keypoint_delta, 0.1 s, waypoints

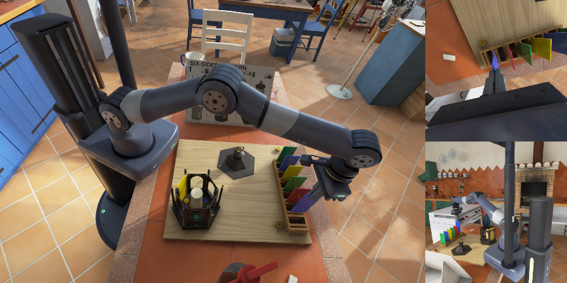R 358 554 289, 0 100 0, 2 0 100, 2. Base. Camera 748, 6 75 66, 100 -8 0

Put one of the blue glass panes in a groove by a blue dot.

R474416498502501507501501498 B500500500
